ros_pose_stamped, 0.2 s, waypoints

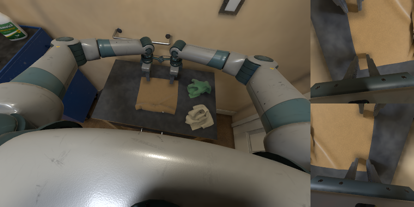R 619 -31 792, -1 0 -100, 100 -2 -1, 30. L 617 134 791, -1 0 -100, -100 2 1, 30. Base. Camera 117 10 1470, 41 6 -91, 15 -99 0
right_pose: {position: {x: 0.6187, y: -0.0314, z: 0.7918}, orientation: {x: -0.714, y: -0.700, z: 0.003, w: 0.003}}
right_gripper: {position: 0.0301}
left_pose: {position: {x: 0.6171, y: 0.1343, z: 0.7915}, orientation: {x: 0.700, y: -0.714, z: -0.003, w: 0.003}}
left_gripper: {position: 0.0300}
base: {forward: 0.0000, left: 0.0000, turn_left: 0.000}

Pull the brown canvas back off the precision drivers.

right_pose: {position: {x: 0.6226, y: -0.0308, z: 0.7798}, orientation: {x: -0.715, y: -0.699, z: 0.000, w: 0.000}}
left_pose: {position: {x: 0.6191, y: 0.1346, z: 0.7795}, orientation: {x: 0.701, y: -0.713, z: 0.000, w: 0.000}}
base: {forward: 0.0002, left: 0.0000, turn_left: 0.000}
